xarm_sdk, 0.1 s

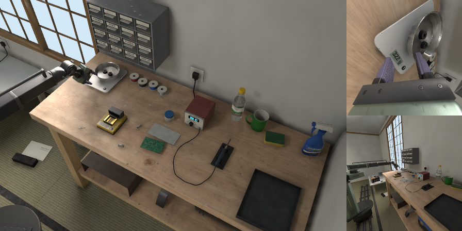R 712 -522 956, 49 -38 -79, 62 -48 62, 52. Base. Camera -571 -1095 2186, 64 5 -76, 8 -100 0
arm.set_servo_cartesian([711.6, -521.6, 956.5, 141.7, 0.1, 51.8])
arm.set_gripper_position(466)
base.move(0.0, 0.0, 0.0)

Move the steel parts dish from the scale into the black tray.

arm.set_servo_cartesian([715.4, -523.9, 956.3, 142.5, 0.1, 51.8])
base.move(0.1, 0.1, 0.0)
